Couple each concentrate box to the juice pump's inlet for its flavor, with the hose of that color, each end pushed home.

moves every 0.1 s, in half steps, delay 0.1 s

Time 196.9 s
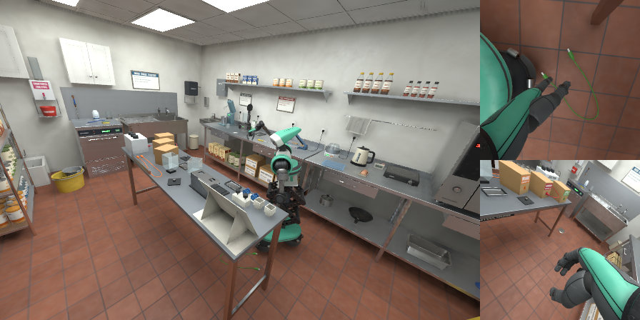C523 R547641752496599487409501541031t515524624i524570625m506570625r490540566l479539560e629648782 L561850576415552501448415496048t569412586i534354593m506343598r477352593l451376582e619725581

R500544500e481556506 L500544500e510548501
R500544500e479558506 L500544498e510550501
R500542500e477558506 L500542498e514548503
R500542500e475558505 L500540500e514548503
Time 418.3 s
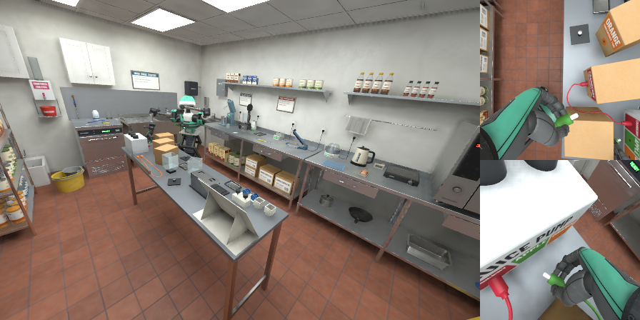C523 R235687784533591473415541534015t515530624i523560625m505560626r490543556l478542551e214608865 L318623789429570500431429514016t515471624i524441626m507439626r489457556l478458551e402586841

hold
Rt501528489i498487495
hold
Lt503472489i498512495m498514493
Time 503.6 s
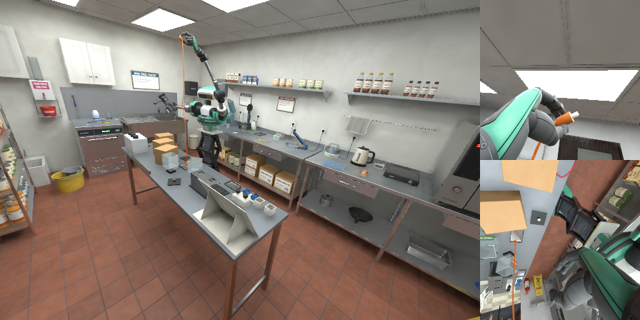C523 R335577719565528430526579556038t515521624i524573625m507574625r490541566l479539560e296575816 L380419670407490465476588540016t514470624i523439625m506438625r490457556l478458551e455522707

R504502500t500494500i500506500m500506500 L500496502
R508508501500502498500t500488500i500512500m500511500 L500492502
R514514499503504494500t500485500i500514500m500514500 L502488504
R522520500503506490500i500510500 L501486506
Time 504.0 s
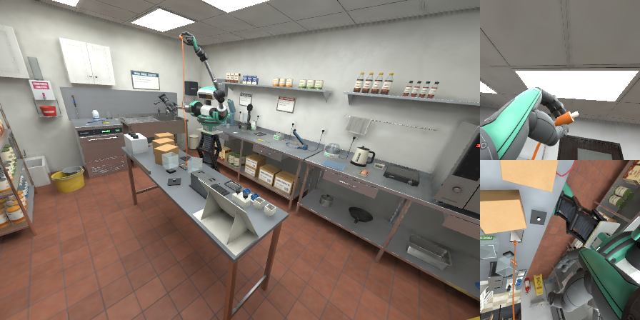C523 R336578719565528429527578556054t515513625i524582625m507582625r490541566l479539560e296575816 L380418670407490465476588540016t514469624i523439625m506438625r490457556l478458551e454522707

R528528499505506488500 L501484510
R534534498505508486500 L503484510
R541540496506510485500 L503482514498500502500
R545542497506510483500 L503482514
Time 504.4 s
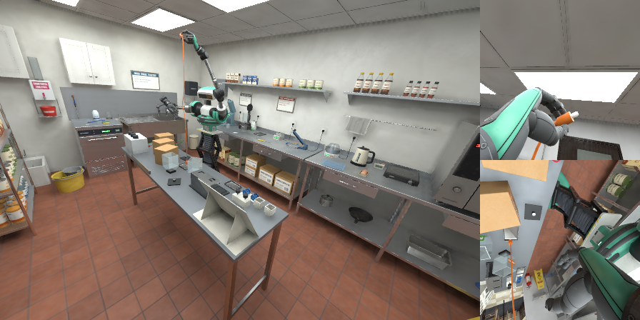C523 R342584718563525427537574557069t515504624i524589625m507589625r490541566l479539560e296578818 L381415672407490465476588540016t514469624i523439625m506438625r490457556l478458551e453519710

R544544499508510483500 L504484517498498502500
R543544496508510483500 L504490519
R545544497508510483500 L504492521496498502500
R545544497506510483500 L506492523
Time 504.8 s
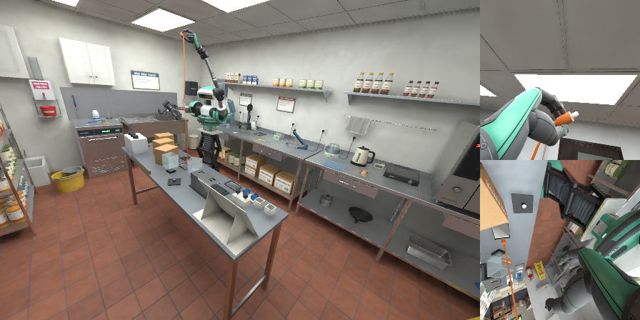C523 R351593717560521423550565557070t515504624i524589625m507589625r490541566l479539560e296582820 L381412675407489465474588539016t514469624i523439625m506438625r490457556l478458551e452518712

R544546499506510483500 L508492523496500502500
R545544497508510481500 L507490527496500502500
R545544497508510481500 L505490529496498502500
R545544497506510483500 L507488533496498502500
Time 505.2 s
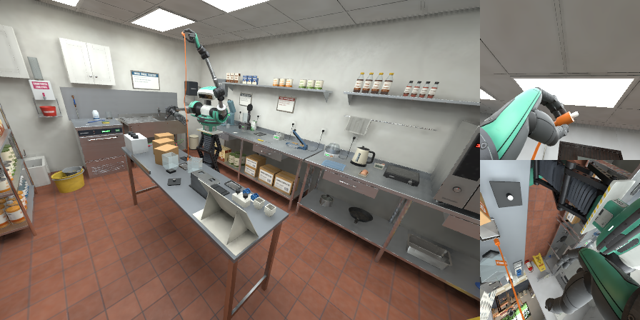C523 R360602717557518420562555556070t515504624i524589625m507589625r490541566l479539560e296587821 L382410680407486465473589536016t514469624i523439625m506438625r490457556l478458551e453517713

R544544499506510483500 L506488535
R544544499508510483500 L508488535496500502500
R546544499508510483500e503516494 L508488539496500504500
R545544497508510483500e503518492 L510486539494498503500
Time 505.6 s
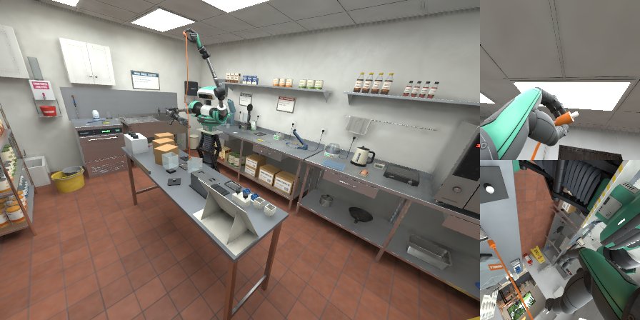C523 R369611716553515417572544554070t515504624i524589625m507589625r490541566l479539560e297592820 L384408687408484464472590534016t514469624i523439625m506438625r490457556l478458551e454516714

R545544497508510483500e505524490 L510486541
R545546497508510483500e509536491 L508486541494498501500
R543548496506510483500e511538491 L508486541494498503500
R538552498506510483500 L508486539
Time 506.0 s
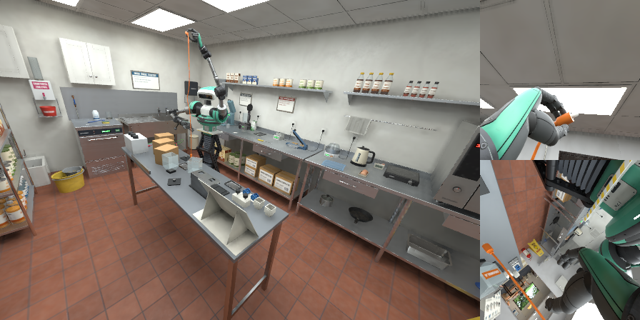C523 R378620715549513414581531550070t515504624i524589625m507589625r490541566l479539560e298597818 L385406695409481464470591530016t514469624i523439625m506438625r490457556l478458551e456515716

R536554498506510485500 L508488537496498502500
R532554497505510486500 L506488535496500502500
R528558497505508486500 L507490533496500504500
R522560498505508486500 L507490529496500504500
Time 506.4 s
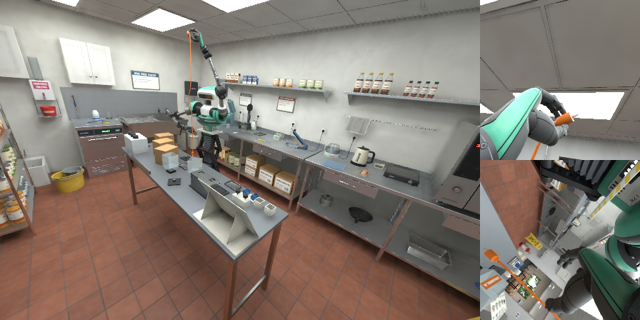C523 R386632714544512411587520545070t515504624i524589625m507589625r490541566l479539560e301605817 L387403703409479464468591527016t514469624i523439625m506438625r490457556l478458551e456514718

R518562498505508488500 L505490527496498502500
R514562497505506488500 L503490524
R510562499505506490500 L503492524498498502500
R506562501505504492500 L506494523
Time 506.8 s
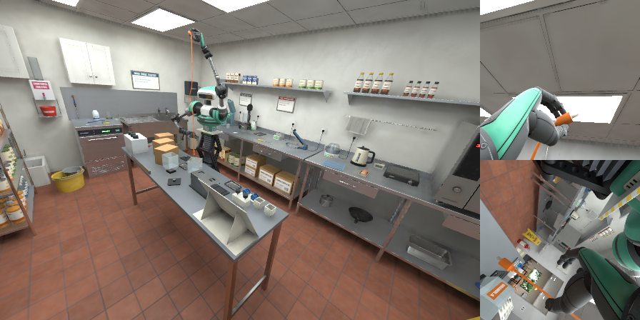C523 R389644714541511409590510542070t515504624i524589625m507589625r490541566l479539560e306615817 L388401708410477463467591525016t514469624i523439625m506438625r490457556l478458551e456513720

R502564498503504492500 L504494521496500502500
R500564498503504492500 L504494517
R500562500503504494500 L503494512
R498558500502504496500 L503494510
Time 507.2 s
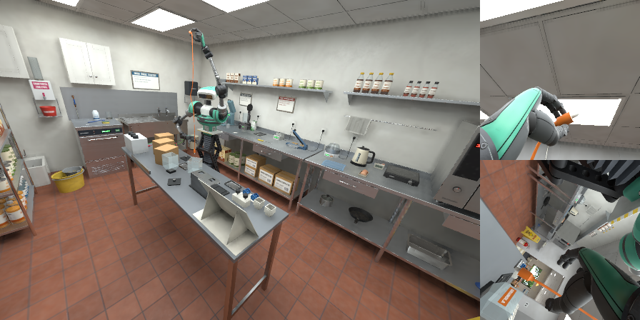C523 R389657713538511408592504539070t515504624i524589625m507589625r490541566l479539560e312623819 L389400712410475463466591523016t514469624i523439625m506438625r490457556l478458551e457512721

R498548500502504496500 L501496510498498502500
R498540500502504496500 L501496510
R500530500502502496500 L501498506
R500522498 L502498504
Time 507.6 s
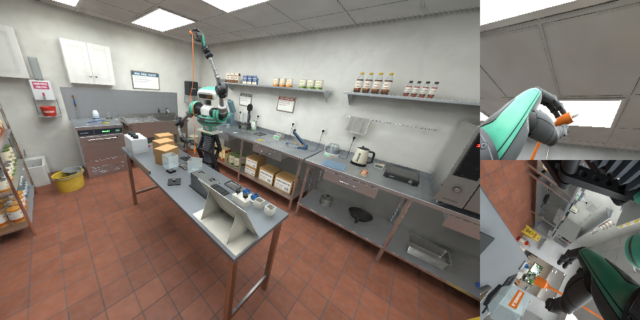C523 R389667713536512408593501537070t515504624i524589625m507589625r490541566l479539560e317629820 L389399714411474463465591522016t514469624i523439625m506438625r490457556l478458551e457512722

hold
R500504500
hold
hold
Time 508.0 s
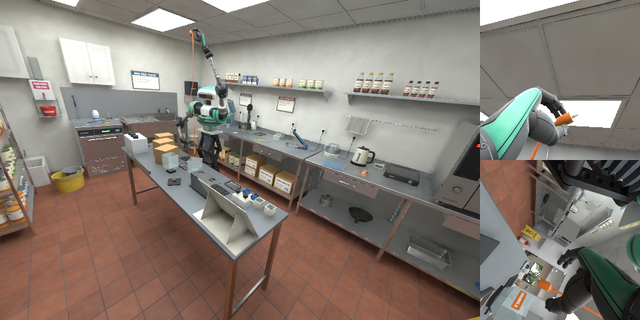C523 R389669713537512408593500537070t515504624i524589625m507589625r490541566l479539560e318630819 L389399714411474463465591522016t514469624i523439625m506438625r490457556l478458551e457511722

R500498500
hold
hold
R508500485t500505500i500495500m500495500
R515502469
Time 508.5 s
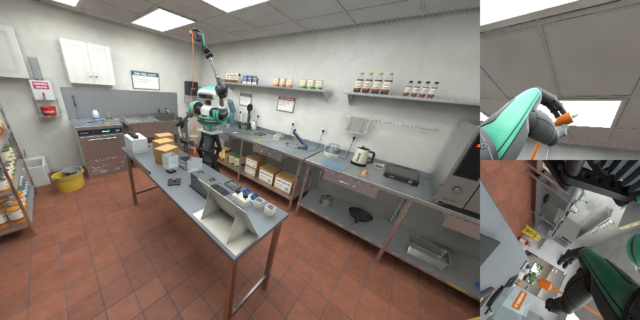C523 R389669713536512408593500537070t515504624i524589625m507589625r490541566l479539560e318630819 L389399714411474463465591522016t514469624i523439625m506438625r490457556l478458551e457511722

R520502458t500505500
R521502456t500510500i500496500m500496500r500500499l500500499
R518500458t500501500i500499500m500499500r500499500
R516502465t500499500
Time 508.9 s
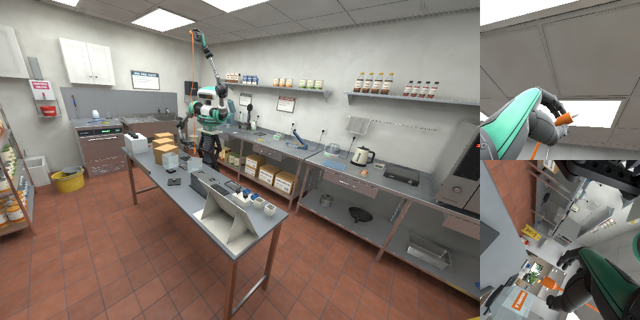C523 R393670705537512408593500537058t515511624i524583625m507584625r490541566l479539560e321632812 L389399714411474463465591522016t514469624i523439625m506438625r490457556l478458551e457511722

R510500481
R505500494l501500500
R500500500r500501500
hold
